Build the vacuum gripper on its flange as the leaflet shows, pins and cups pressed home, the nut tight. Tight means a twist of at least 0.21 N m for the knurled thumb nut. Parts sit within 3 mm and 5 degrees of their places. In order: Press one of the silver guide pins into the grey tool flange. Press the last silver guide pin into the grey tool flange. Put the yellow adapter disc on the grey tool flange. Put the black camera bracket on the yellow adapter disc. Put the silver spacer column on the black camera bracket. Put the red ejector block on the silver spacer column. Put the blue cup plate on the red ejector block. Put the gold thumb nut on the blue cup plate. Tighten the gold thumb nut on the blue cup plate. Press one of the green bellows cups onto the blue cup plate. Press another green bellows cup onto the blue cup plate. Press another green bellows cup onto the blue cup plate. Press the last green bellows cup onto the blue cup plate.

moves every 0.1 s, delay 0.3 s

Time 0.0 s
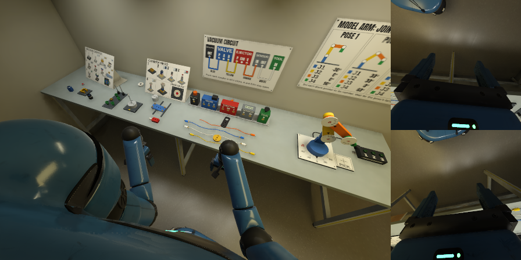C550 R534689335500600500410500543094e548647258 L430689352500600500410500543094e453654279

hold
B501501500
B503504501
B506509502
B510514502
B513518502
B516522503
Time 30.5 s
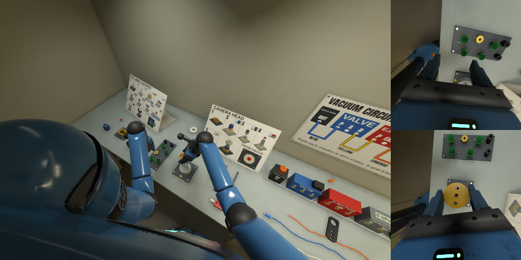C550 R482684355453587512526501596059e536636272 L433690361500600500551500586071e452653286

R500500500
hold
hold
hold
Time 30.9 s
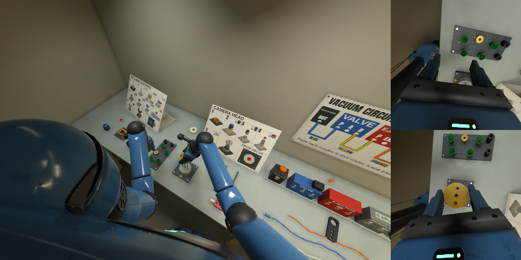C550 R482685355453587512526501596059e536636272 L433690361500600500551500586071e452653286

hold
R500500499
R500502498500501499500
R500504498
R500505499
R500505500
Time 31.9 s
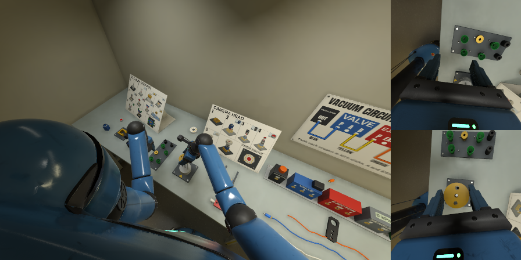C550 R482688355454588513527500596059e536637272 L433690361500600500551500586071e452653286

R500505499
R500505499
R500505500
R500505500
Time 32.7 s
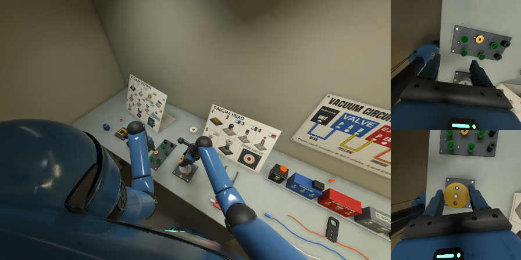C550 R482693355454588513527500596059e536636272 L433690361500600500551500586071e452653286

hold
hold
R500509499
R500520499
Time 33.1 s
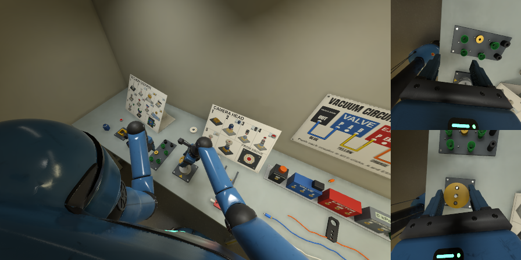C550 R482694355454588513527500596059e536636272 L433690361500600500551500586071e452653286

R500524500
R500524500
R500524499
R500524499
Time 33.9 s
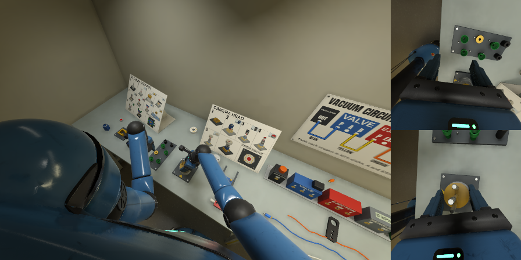C550 R482711355454588513527501596059e535633276 L433690361500600500551500586071e452653286

R500501499
hold
R500501499500500500514
R500501499500500500511
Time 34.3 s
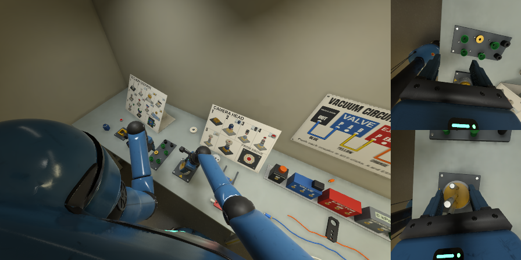C550 R482713355454588513527500596059e534632277 L433690361500600500551500586071e452653287

hold
hold
hold
hold
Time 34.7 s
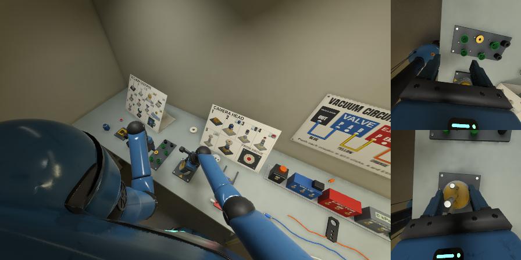C550 R482713355454588513527500596059e534632277 L433690361500600500551500586071e452653286

R500498500
R501491500
R505485498
R519483492501497499500
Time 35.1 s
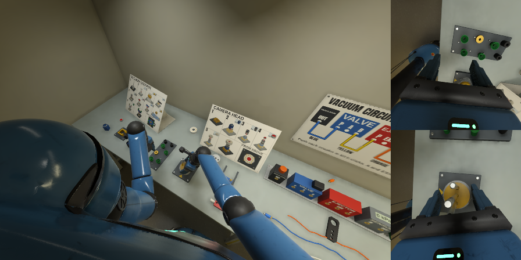C550 R482713355454588513527500596070e534632277 L433690361500600500551500586071e452653286

R534486486502494497500
R548492481503492495500
R556498478503491495500
R559502476503490495500
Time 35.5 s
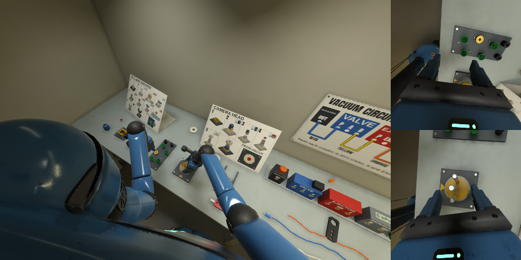C550 R488707352454588512524499597070e538637272 L433690361500600500551500586071e452653286

R559502476503490494500
R559502477502490494500
R559502477502490494500
R559502476502490494500
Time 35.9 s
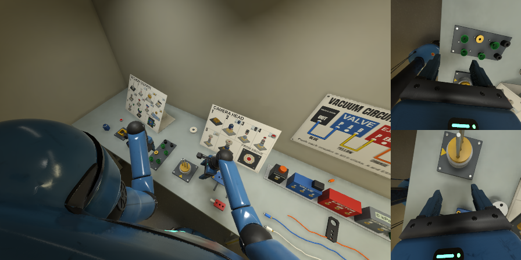C550 R512706343460591511511492599070e547646259 L433690361500600500551500586071e452653286

R560502476502490494500
R560502477502489494500
R559502477502489494500
R559502476502490494500
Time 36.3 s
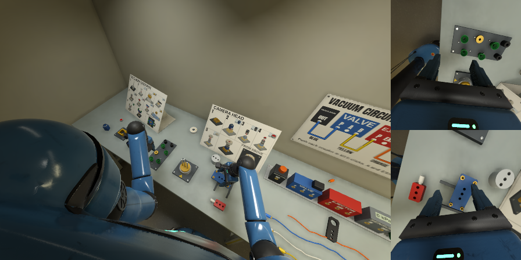C550 R541706332467594509493488599070e556651246 L433690361500600500551500586071e452653286

R560502476501490495500
R560502477501489495500
R560501477501489494500
R560501476501490494500
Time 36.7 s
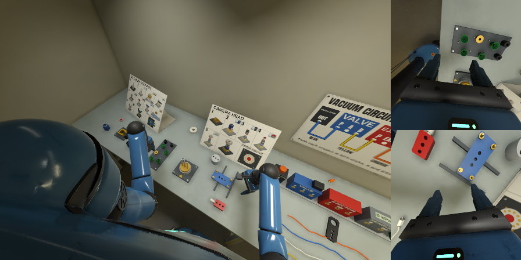C550 R567707322473596508477486596070e561653241 L433690361500600500551500586071e452653286

R560502476501490494500
R559502476500489494500
R559501477500489494500
R560501477500489494500
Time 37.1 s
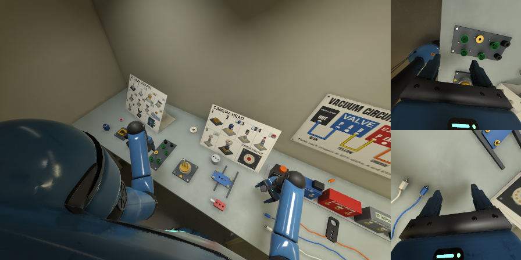C550 R593708311479598506461486591070e565652239 L433690361500600500551500586071e452653286

R560501476500489495500
R561501477500489495500
R561501477500489494500
R560501476500489494500
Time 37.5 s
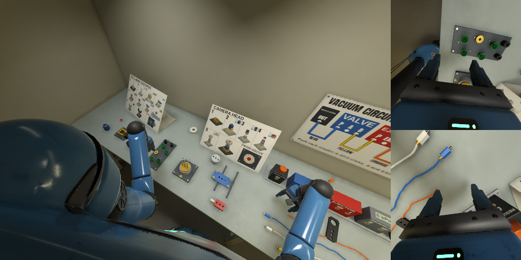C550 R616708303485599504447488584070e571651240 L433690361500600500551500586071e452653286

R560501476499489495500
R560501476499489495500
R559500477499490495500
R555500478499490495500
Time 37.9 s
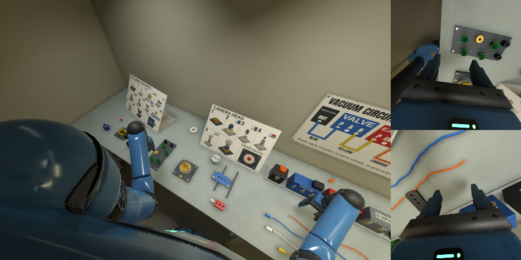C550 R642709293491600503433492574070e582648242 L433690361500600500551500586071e452653286

R548501482499491495500
R532504487499494497500
R517506493500497498500
R508504497
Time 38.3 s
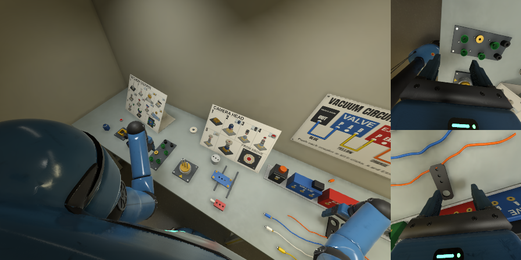C550 R669709282498600500421498562070e600639245 L433690361500600500551500586071e452653286

R502502499
hold
hold
hold
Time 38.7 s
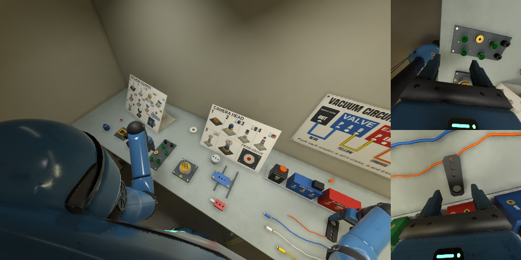C550 R673711280500600500420500560070e603637245 L433690361500600500551500586071e452653286

R500506500
R499514499
R498521498
R498525498500501500500
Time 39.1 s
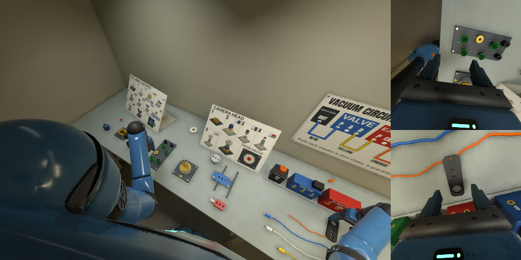C550 R673712281500600500420500560070e603637245 L433690361500600500551500586071e452653286

R498521499
R499513499
R500507500
R500504500
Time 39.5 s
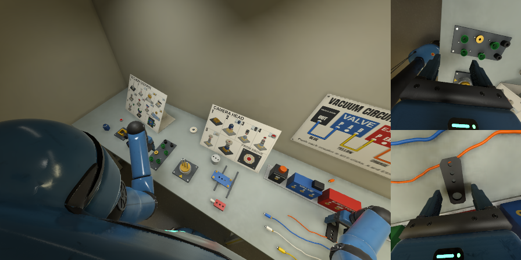C550 R672722280499600500420500561070e606634246 L433690361500600500551500586071e452653286

hold
hold
hold
hold
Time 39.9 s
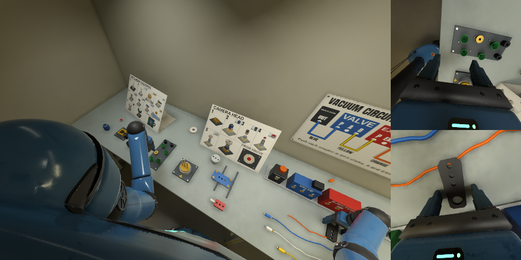C550 R672724280500600500420500561070e607633247 L433690361500600500551500586071e452653286

R500500499500500500460
R500500499500500500460
R500500500500500500460
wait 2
R500499500500500500460
R500499500500500500460
R500499500500500500490
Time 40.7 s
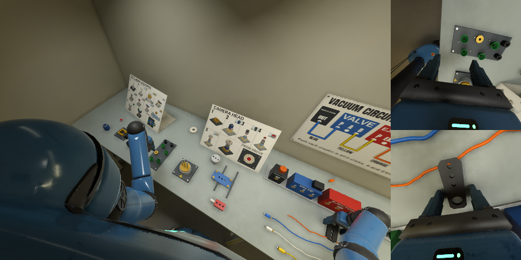C550 R673724280500600500420500561049e607633247 L433690361500600500551500586071e452653286

R500495500500500500490
R499488500500500500490
R494479502500501500500
R485468505500503500500
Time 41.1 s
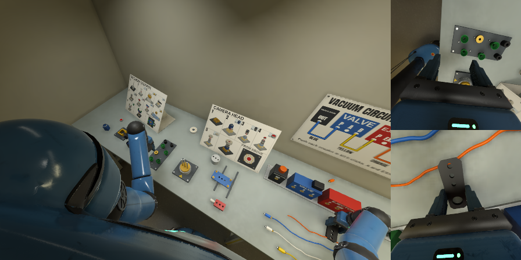C550 R672724280500600500420500561044e607633247 L433690361500600500551500586071e452653286

R471468510500507500500
R456477517500511500500
R446486521499512500500
R443490522499513501500
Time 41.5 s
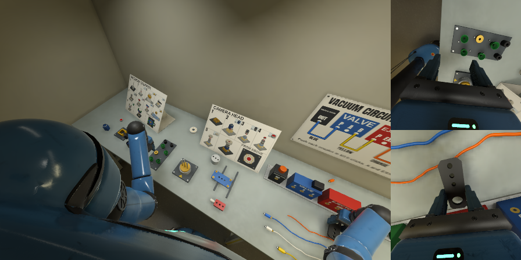C550 R668713282500600500423500563044e596641244 L432690361500600500551500586071e452653286

R443491522500513501500
R444491522501513501500
R444491522500513501500
R443491522500513501500
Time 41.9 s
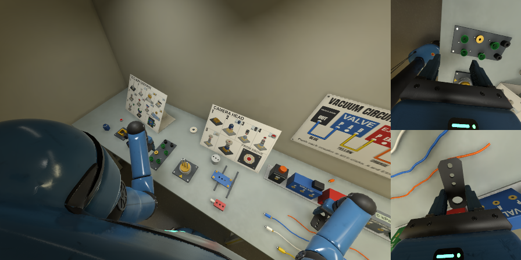C550 R645707290501600500436501577044e580649241 L433690361500600500551500586071e452653286

R443491522500514501500
R443491522500514501500
R443490522500513500500
R444490522500513500500
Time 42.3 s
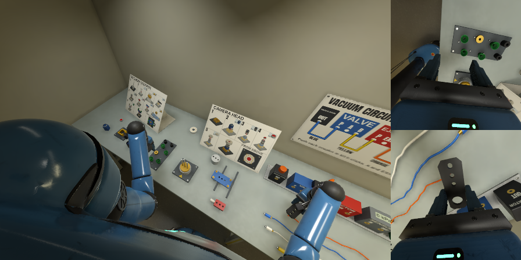C550 R623703299501600500450500587044e571652239 L433690361500600500551500586071e452653286

R444491522501513501500
R443491522501513501500
R443491522500513501500
R444490523500514501500
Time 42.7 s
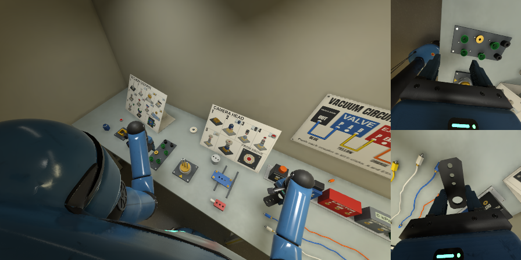C550 R599699308501600499469501595044e563653238 L433690361500600500551500586071e452653286

R444490523500514501500
R443490523500513501500
R443490523500513501500
R443491522500513501500
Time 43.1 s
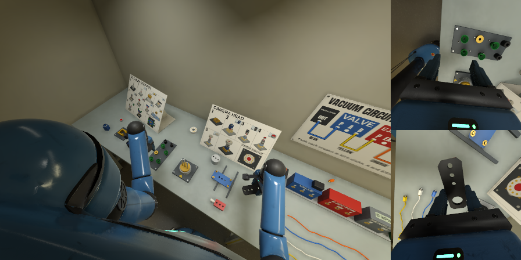C550 R571694319501600500491500600044e557652243 L433690361500600500551500586071e452653286

R443490522501513500500
R443490523501513500500
R443490523500514501500
R443491523500514501500
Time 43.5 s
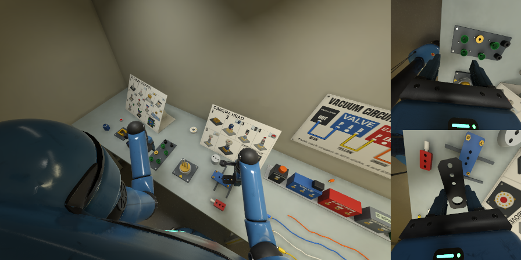C550 R549691327500600499508501600044e553650250 L433690361500600500551500586071e452653286

R443493523501513501500
R443495522501513501500
R446496521500513501500
R450497520500511500500
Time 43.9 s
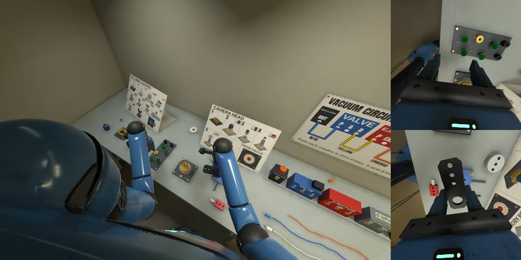C550 R524687337501600500529500596044e544645261 L433690361500600500551500586071e452653286

R460498516501509500500
R474499510501506501500
R486500505501503501500
R495502502
